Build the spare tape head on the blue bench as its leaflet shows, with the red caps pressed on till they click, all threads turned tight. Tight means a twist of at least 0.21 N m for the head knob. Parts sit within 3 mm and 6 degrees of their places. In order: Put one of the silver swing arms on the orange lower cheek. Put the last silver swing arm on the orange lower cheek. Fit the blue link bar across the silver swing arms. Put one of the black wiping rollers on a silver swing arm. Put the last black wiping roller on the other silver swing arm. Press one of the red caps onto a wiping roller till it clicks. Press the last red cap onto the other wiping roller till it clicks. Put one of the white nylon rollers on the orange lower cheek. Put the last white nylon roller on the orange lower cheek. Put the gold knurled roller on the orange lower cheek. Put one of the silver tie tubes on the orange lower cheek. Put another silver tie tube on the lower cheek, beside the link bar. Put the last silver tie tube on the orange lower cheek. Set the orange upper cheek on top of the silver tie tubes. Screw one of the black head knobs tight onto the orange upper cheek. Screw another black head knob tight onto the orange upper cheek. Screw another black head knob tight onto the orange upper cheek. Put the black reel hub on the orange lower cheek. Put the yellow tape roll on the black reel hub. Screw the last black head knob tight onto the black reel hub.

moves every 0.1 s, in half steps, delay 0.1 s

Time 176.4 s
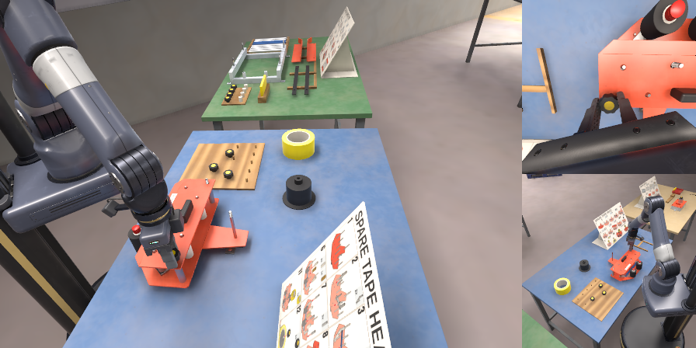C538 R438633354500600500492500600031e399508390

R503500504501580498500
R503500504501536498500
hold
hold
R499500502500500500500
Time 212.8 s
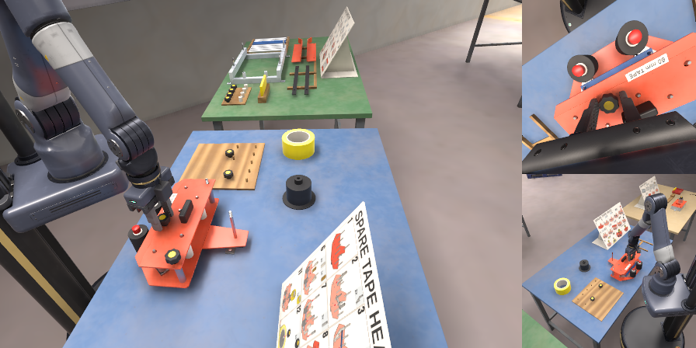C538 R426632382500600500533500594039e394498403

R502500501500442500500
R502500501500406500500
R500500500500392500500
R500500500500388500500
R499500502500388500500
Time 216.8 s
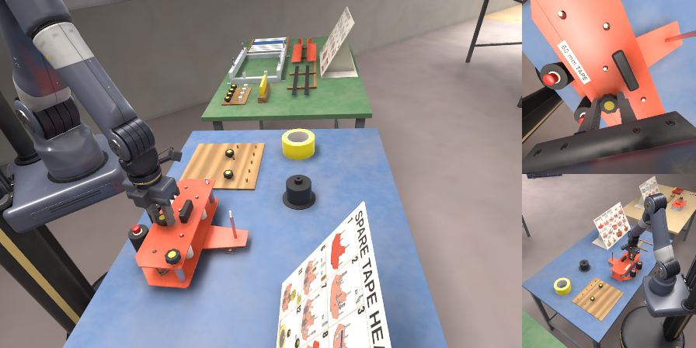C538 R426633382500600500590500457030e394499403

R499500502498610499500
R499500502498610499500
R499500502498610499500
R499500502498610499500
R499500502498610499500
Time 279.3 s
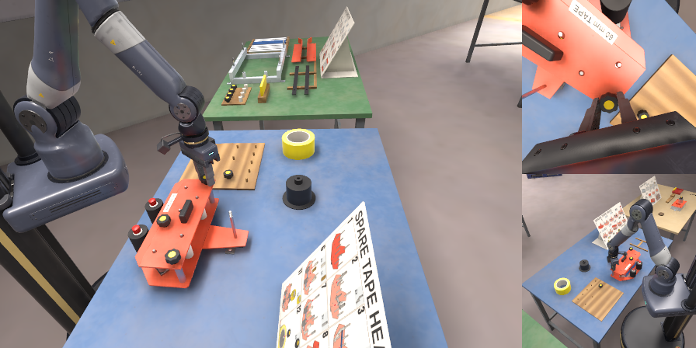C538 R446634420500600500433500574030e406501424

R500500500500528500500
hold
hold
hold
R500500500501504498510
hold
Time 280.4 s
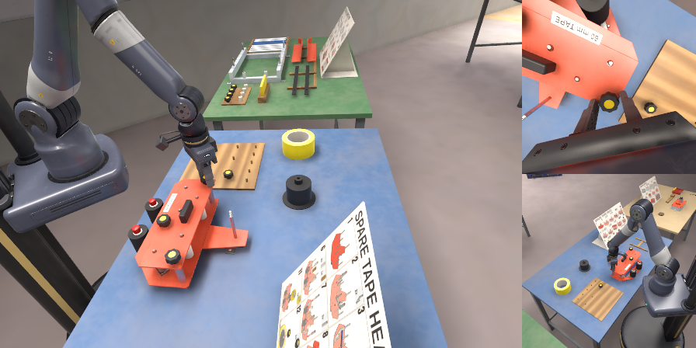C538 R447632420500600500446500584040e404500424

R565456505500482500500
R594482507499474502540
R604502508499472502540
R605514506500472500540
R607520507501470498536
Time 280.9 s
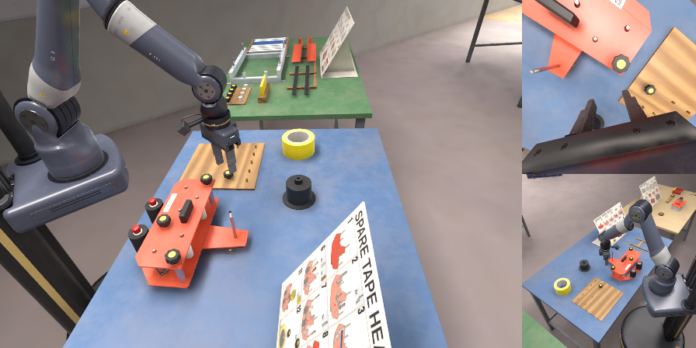C538 R465624421500600500432500573054e408502426

R604522508501470498500
R603520507500472500500
R603520507500472500500
R604522508501472498500
R592524506501476498500
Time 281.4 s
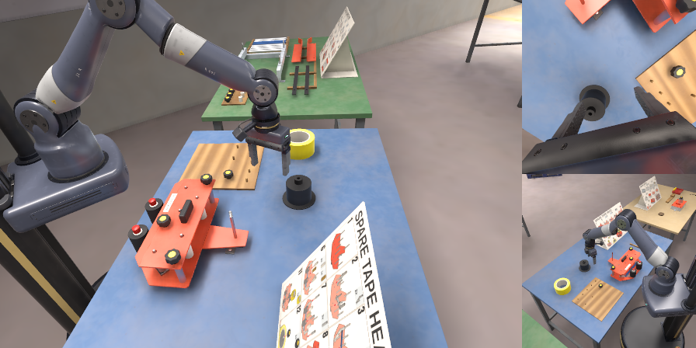C538 R494629423499600500414499552090e427521426

R572526505499480497500
R544520503499488497500
R518508500
R503498499501498498500
hold
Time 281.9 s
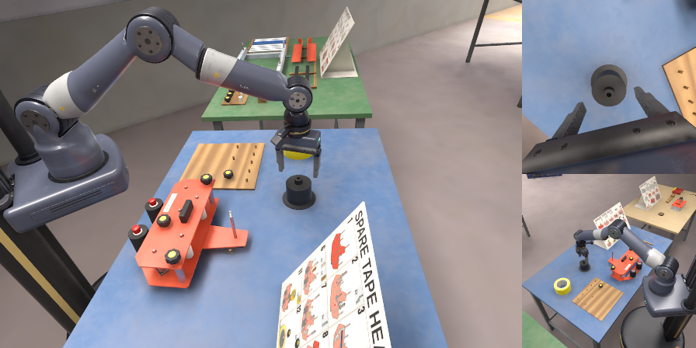C538 R511635425499600500408499538090e436537427

hold
R497520501
R497542501
R498550499
R498546499
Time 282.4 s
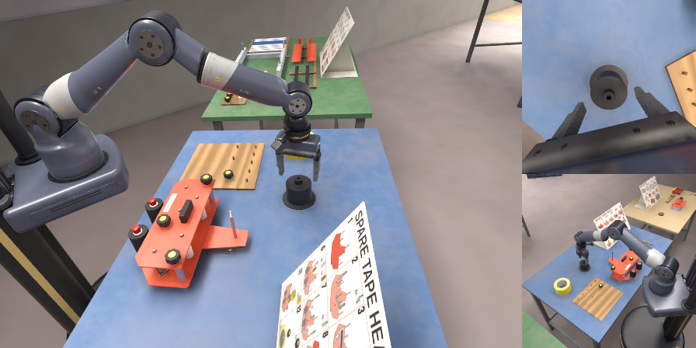C538 R511640425500600500407499538090e437539427

R498538499
R497526501
R498512499
hold
hold
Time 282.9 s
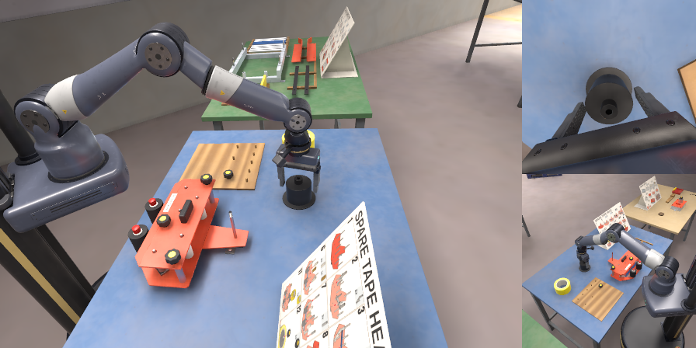C538 R511649425500600500407500538090e440545427

R497498501500500500460
R497498501500500500460
R497498501500500500460
R498498499500500500460
R498498499500500500490
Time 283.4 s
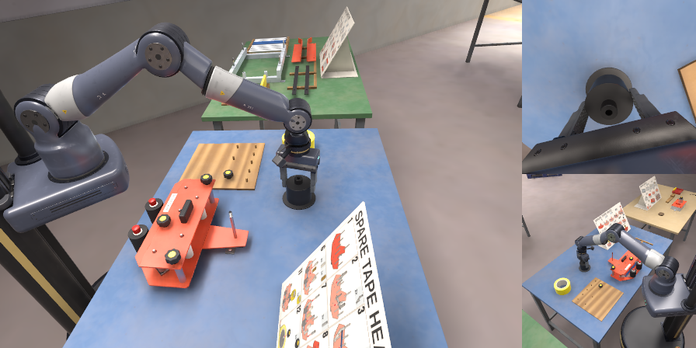C538 R511649425500600500407500538073e440545427

R498498499500502500490
R498498499500502500490
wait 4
R497498501
hold
hold
hold
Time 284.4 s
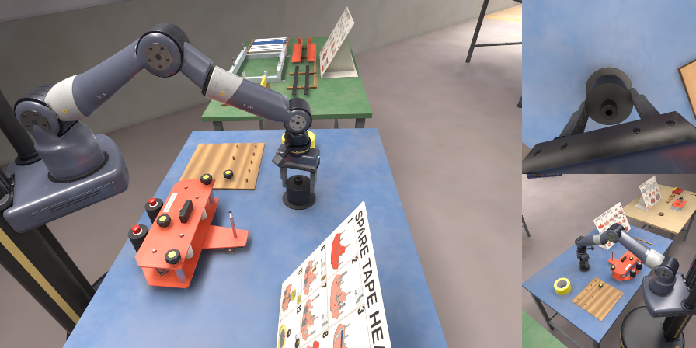C538 R511649425500600500408500538072e440545427

hold
R497498501
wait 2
R496464498
R491432495500496500500
R472420476501490498500
R449428455500484500500
R436434441500480500500
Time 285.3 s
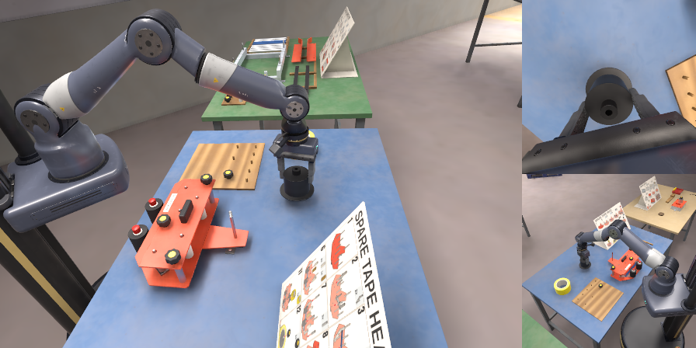C538 R508638423500600501406500535072e436535426

R429442437500476500500
R426448435500476500500
R427448436500476500500
R427450434499476502500
R425454433499476502500
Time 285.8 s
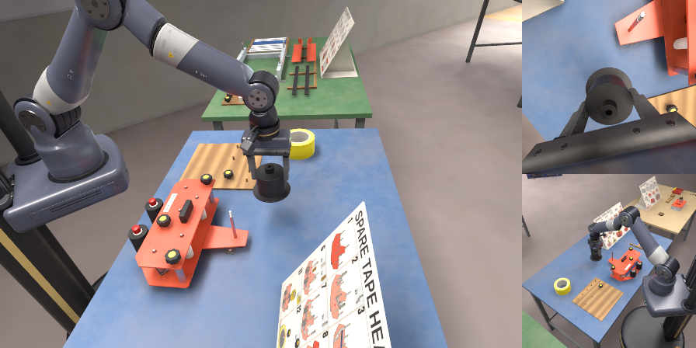C538 R490623406501600501401501514072e421515418

R423466432500474500500
R423478432500474500500
R434490442499478502500
R448496454499484502500
R472498476500492500500
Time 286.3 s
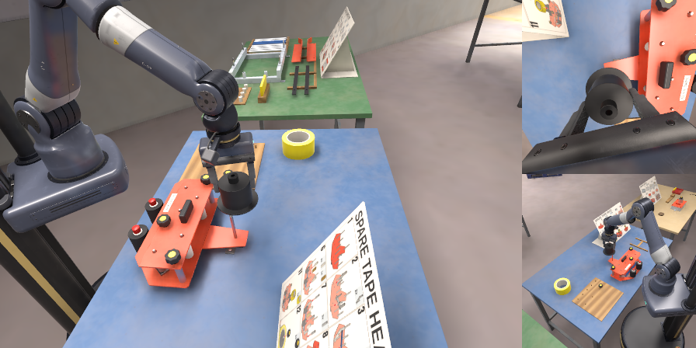C538 R470615388501600501400501491072e407504410

R490498493500496500500
R498498499
hold
hold
hold
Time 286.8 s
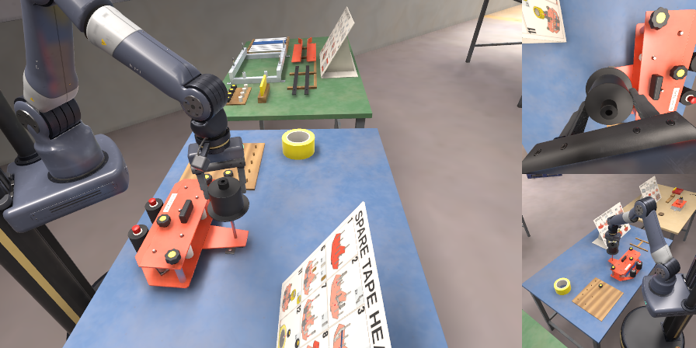C538 R467615384500600501401500486072e405503409

hold
R500500500
hold
R499498502
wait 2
R500500500
R500504500
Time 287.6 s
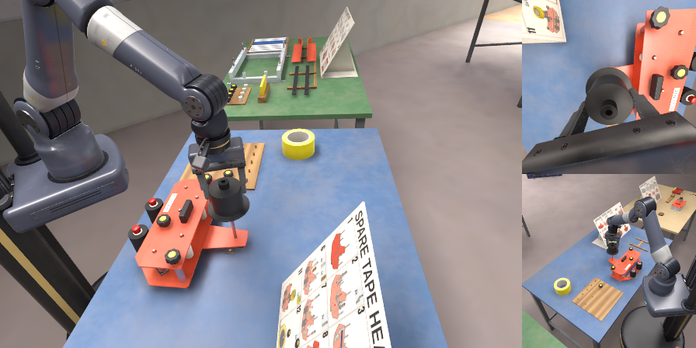C538 R467615384500600501401500486072e405504409

R500508500
R498510499
R498510499
R499508502
R499508502
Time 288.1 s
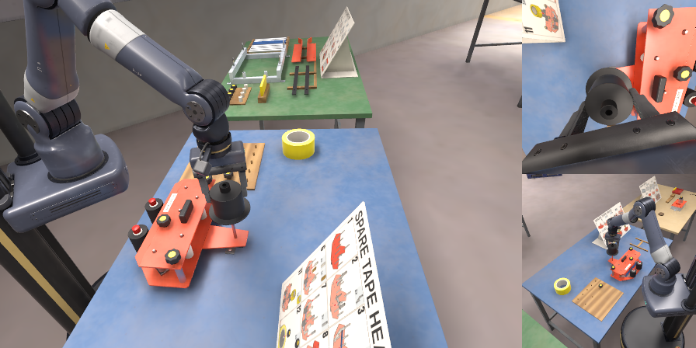C538 R467618384500600501401500486072e407505408

R497510501
R498510499
R500510500
R500508500
R497508501
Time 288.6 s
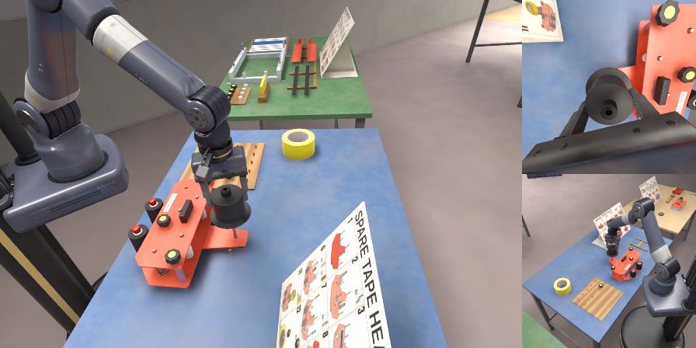C538 R467621384500600501401500487072e408506408

R497508501
R499510502
R500508500
R499504502
hold
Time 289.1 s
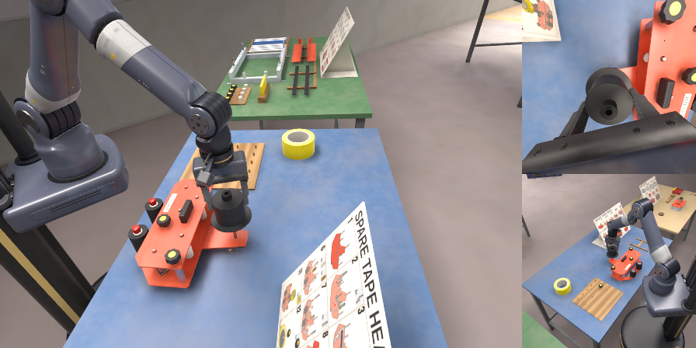C538 R467624384500600501401500487072e410507407

hold
R499502502
R500520500
R500540500
R500550500
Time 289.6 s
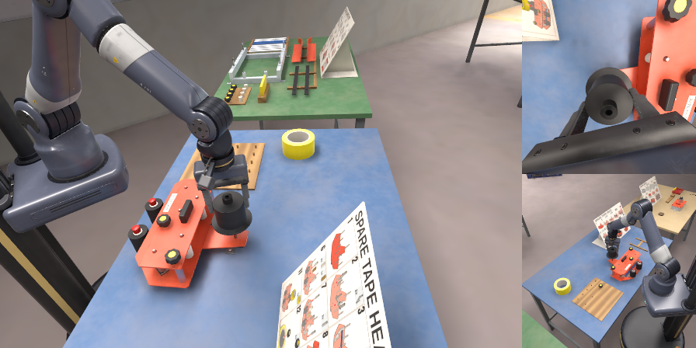C538 R467628384500600501401500486072e411509407

R499554502
R499550502
R499540502
R499528502
R499516502
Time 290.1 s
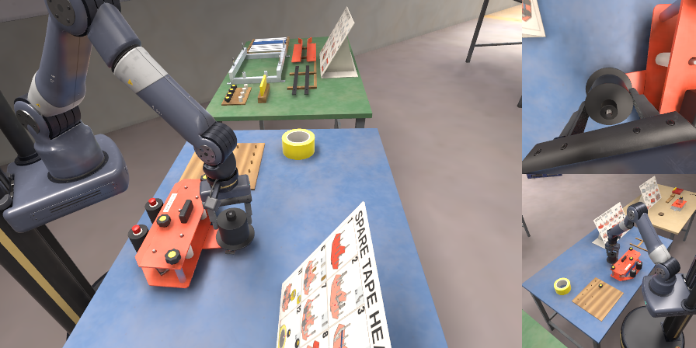C538 R467641384500600501401500487072e417516404

R500506500
hold
hold
R499498502500500500500
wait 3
R500498500500500500510
hold
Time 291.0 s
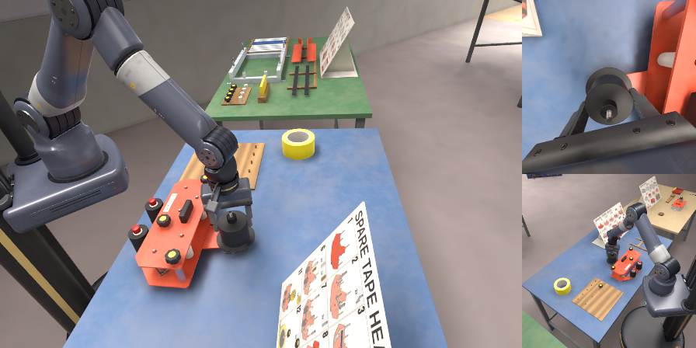C538 R467643384500600501401500487072e418517404

R497500501
R497500501
R497488501
R497458501501500498500
R501430507
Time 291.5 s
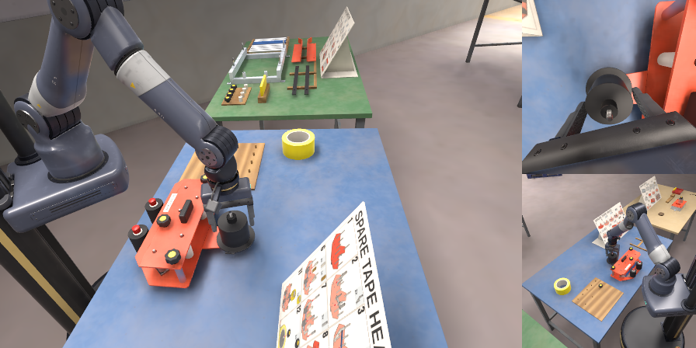C538 R467642384500600501401500487082e418517404

R507420524500498500500
R517436548500496500500
R529472577500494500500
R536500594502494501460
R539512600502492501460
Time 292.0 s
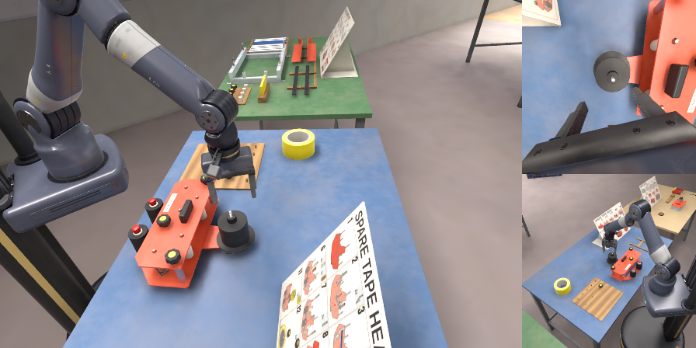C538 R471626394500600501401501484082e412508412

R538516599500492500460
R537514601500492500468
R537514601500494500500
R538514599500494500500
R539514600501492498500
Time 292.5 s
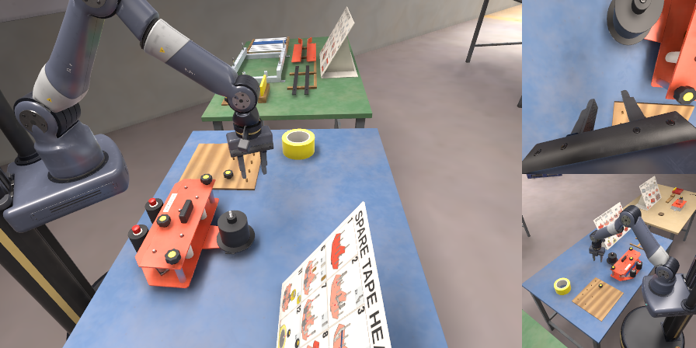C538 R481630422499600501403500477041e420513426

R539514600501492498500
R537514601500492500500
R536512599500492500500
R538512599501492498500
R539514598501492498500
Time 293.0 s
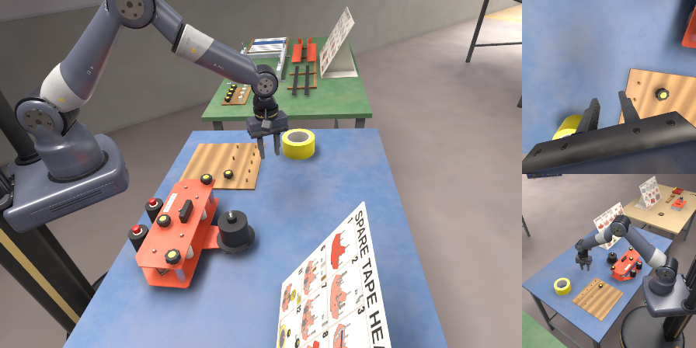C538 R492634450499600500405499470036e427522440

R538514599501492498500
R536514599501494498500
R533512590500494500500
R527510576502494501500
R521506554503496499500
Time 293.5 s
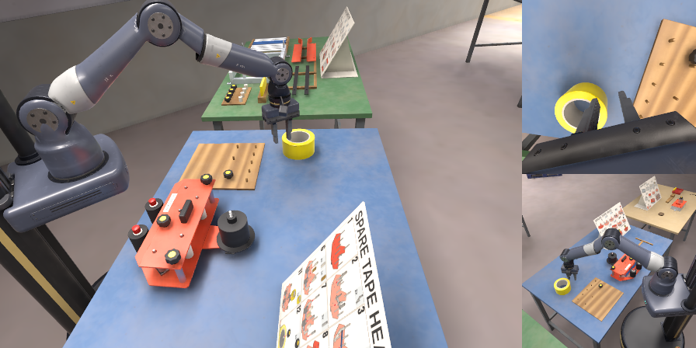C538 R503638477499600500407499463036e433537455

R509502525501498498500
R502500505
hold
hold
hold
hold
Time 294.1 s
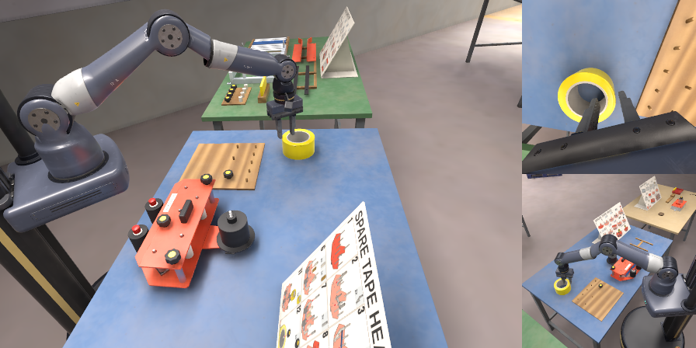C538 R505640484500600500408500462036e434543458

R499496497
hold
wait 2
R496516498
R496532498
R496534498
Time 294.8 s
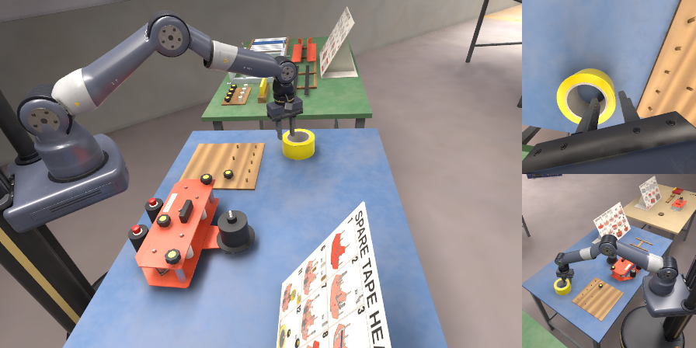C538 R505642484500600500408500462036e434543458

R498524499
R498512499
hold
hold
R498498499500500500464
hold
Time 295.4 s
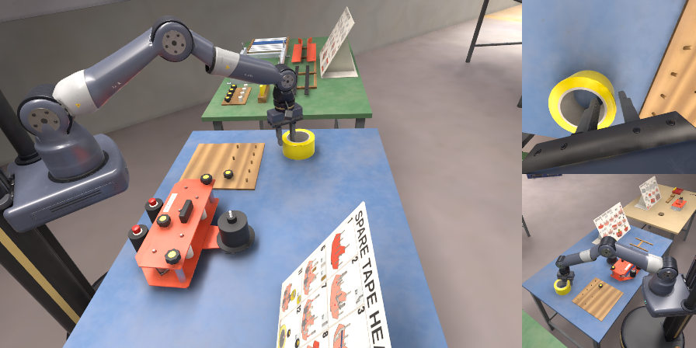C538 R505647484500600500408500462036e435546459

hold
hold
R498498499
hold
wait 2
R498466499
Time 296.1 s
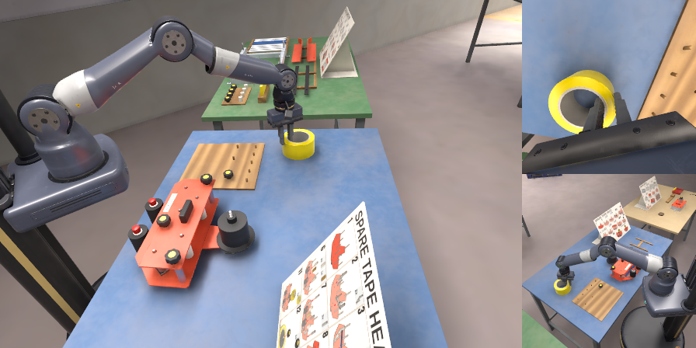C538 R505647484500600500408500462020e435546459

R495436493
R484430466
R469442436
R461456416
R458466409
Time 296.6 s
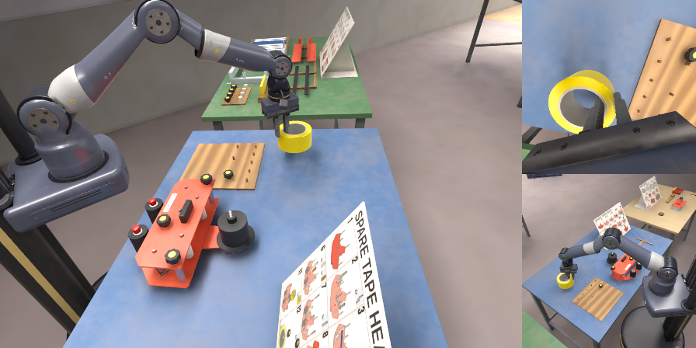C538 R501633474500600500408500462020e431534454

R456472408
R457474411
R455474410
R456472408
R456472408
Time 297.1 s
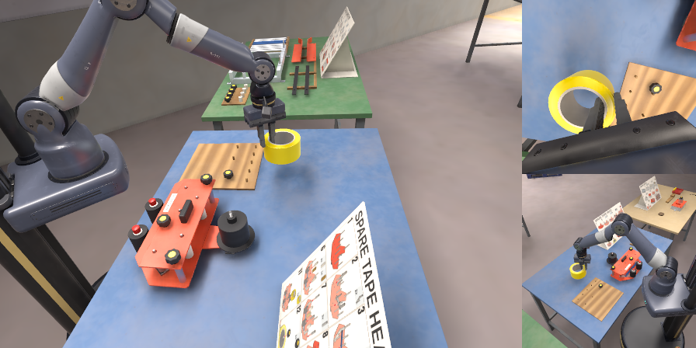C538 R489626449500600500408500462020e423517441

R456474408501500498500
R456474408
R454472407
R456472408
R457474411
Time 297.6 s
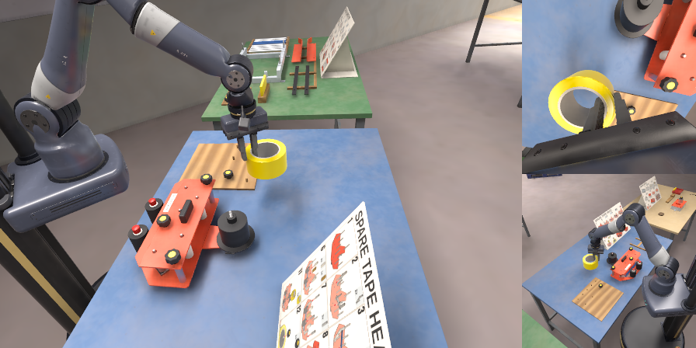C538 R477619424500600501408501462020e413507428

R457474411
R456474408
R456476408
R454482407
R454488407
